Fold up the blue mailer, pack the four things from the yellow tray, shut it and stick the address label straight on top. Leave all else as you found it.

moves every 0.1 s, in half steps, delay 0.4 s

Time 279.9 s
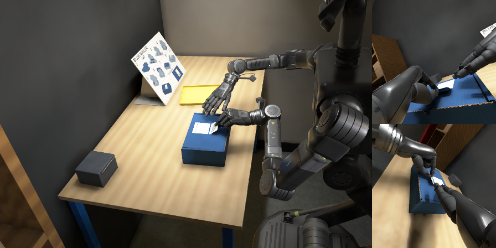C535 R524698547486597482438477425030t556603574i527644597m504653602r482644598l460622586e618660597 L518689513424564514566574515000t515457623i517449625m506455563r490457556l478458551e562702435

R486526486495494504500
R496526495
R499524498
R499522498
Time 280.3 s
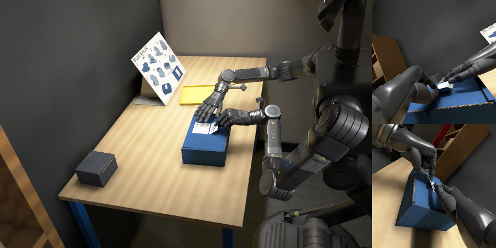C535 R514703538480592467451461422030t556603574i527644597m504653602r482644598l460622586e608671590 L518689513425564514566574515000t515457623i517449625m506455563r490457556l478458551e562702435

R501518497i500500499
Rr500498502
Rt502500500i500498502
Rr501498503
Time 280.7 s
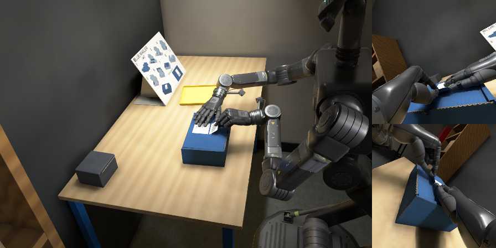C535 R512708537479591464453458422031t556603574i527644596m505655600r482646596l460623585e606675587 L518689513425564514566574515000t515457623i517449625m506455563r490457556l478458551e562702435

Rt499500500m499498504
Lt505485494i503517493
Rt497501501i500498503m500496505r500496505l501499501 Lt501500500i500501500
Rt500500501m500497503 Lt500501500i500499500
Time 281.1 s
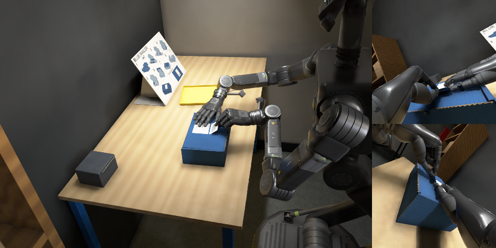C535 R512709537478590463454457422032t558603574i527645594m505655599r482647595l460623584e607676586 L518689513424564514565574515000t515457623i517449625m506455563r490457556l478458551e562702435

Rt498501500i500497504l501499502 Lt500501500i500499500
Rt499500500m500496505r501496505 Lt500501500i500498500
Rm500495506 Lt501501499i500494500
Rr501495505l500499501 Lt501505500i499488500m500501504r500501504l500502502
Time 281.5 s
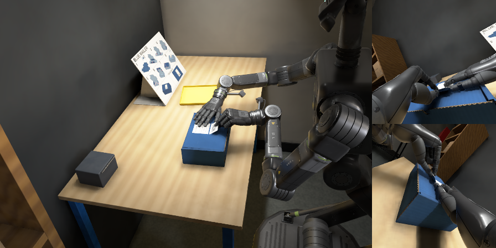C535 R512709537478590463454457422031t556604574i527645595m504655600r482647596l460623584e607676586 L518689513424564514566574515000t515459624i516448626m506455563r490457556l478458551e562702435

R502512499r500495505 Lt501507500m500502507r500501503l501502503
Rt499501500m499495505l499500500 Lt501508501i499495500m500501505r500502506l501502506
Lt502506500r500501504
Rt501500500m499495506 Lm500500502
